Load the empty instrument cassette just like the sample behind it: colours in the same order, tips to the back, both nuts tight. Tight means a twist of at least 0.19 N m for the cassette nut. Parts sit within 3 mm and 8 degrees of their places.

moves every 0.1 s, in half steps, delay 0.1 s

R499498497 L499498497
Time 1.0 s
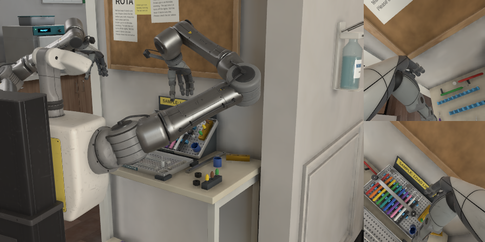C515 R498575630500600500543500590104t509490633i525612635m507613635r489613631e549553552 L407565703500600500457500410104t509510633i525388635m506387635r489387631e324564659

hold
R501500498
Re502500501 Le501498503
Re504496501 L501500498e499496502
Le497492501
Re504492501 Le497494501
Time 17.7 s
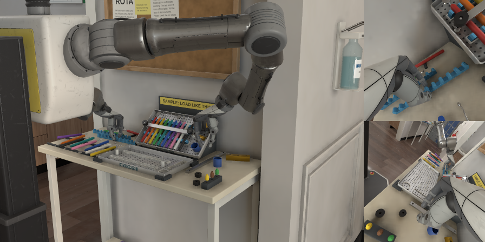C515 R521608582499600500419500559008t516533634i517567636m507547581r489544571e552510500 L428633688503600504444505417005t516464634i517434635m507453580r489457571e325567657

Lt500496500i500504500
Lt501496500i501505500
Lt500498499i500503499
Lt500493497i501507497m500500498r500500498
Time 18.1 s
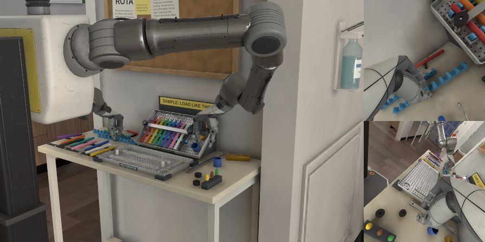C515 R521608582500600500419500559008t516533634i517567636m507547581r489544571e552510500 L428633688503600504444505417001t516462635i517437636m507453580r489457571e325567657

Lt501489496i502511496m500500496r500500497
Lt501489497i502510497r500500497
Lt501489497m500500497r500500497
L498490499t501490497m500500497r500500497
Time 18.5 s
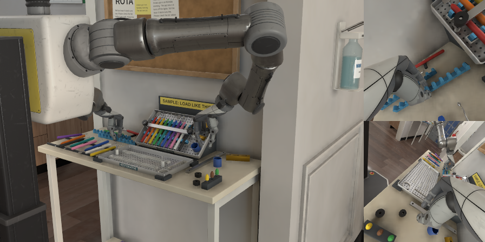C515 R521608582499600500419500559008t516533634i517567636m507547581r489544571e552510500 L428633688503600504444505417000t517461634i518438635m507453576r489457568e325567657

L499476497t501490497i501510496m500500497r500500497
L498448493
L497422484t501490497m500500497r500499497
L494412458e490460516
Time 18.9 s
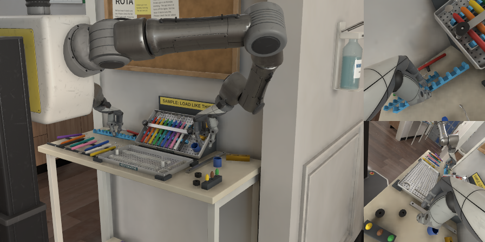C515 R521608582499600500419500559008t516533634i517567636m507547581r489544571e552510500 L428626687503600504445505417000t517461634i517438635m507452573r489457565e324565658

L493420428t501490497m500500497r500499497e492472510
L497446399t501490497m500500497r500499498e504500501
L509474382e525532496
L536492379499502502500t501490497m500499498r500499499e561560496
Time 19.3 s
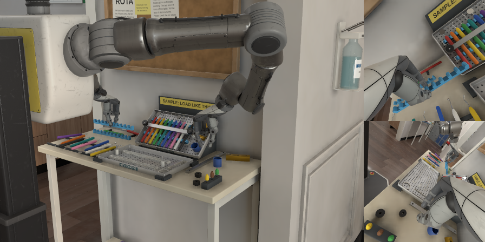C515 R521608582500600500419500559008t516533634i517567636m507547581r489544571e552510500 L428612668504600505445506417000t517461634i517438635m507452569r489455561e323562659

L562498388e598572498
L586500399e625574499
L598504407e641570492
L601520410500502500500e639564479
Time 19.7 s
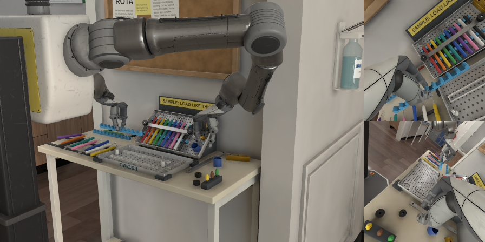C515 R521608582500600500419500559008t516533634i517567636m507547581r489544571e552510500 L441612650503600505444506417000t517461634i517438635m507451568r489454561e339573658

L598542414e626560466
L587562422498502499500e602554457
L571572436498502499500e577546455
L544558458e545530467
